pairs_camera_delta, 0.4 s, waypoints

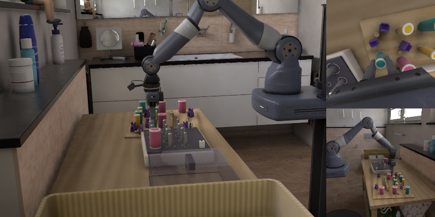R -42 45 1601, 3 97 23, -10 -23 97, 29. Base. Camera 1256, -3 -97 -23

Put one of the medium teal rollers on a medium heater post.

position x=-1 y=-63 z=-26 rotation rx=+0.0 ry=+0.0 rz=+0.1 grip=-6 | base forward=+0 left=+0 turn_left=+0.0
